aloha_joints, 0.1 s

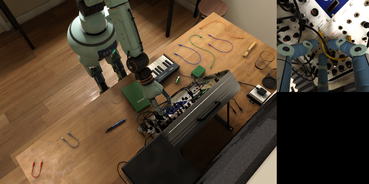R joints 10 30 107 -25 -12 5, 647 -93 228, 73 -5 -68, 67 24 70, 22, tips 0 -20 147, 16 9 146, -17 10 147. Torso joints 292. Base. Camera 891 -425 1099, -39 31 -87, 66 75 -3
[0.168, 0.529, 1.864, -0.440, -0.211, 0.088, 0.16, 0.000, -0.020, 0.147, 0.016, 0.009, 0.146, -0.017, 0.010, 0.147, 0.292, 0.000, 0.000, 0.000]

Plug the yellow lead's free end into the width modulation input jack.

[0.163, 0.526, 1.869, -0.352, -0.217, -0.003, 0.16, 0.000, -0.019, 0.147, 0.016, 0.009, 0.146, -0.017, 0.009, 0.147, 0.292, 0.000, 0.000, 0.000]
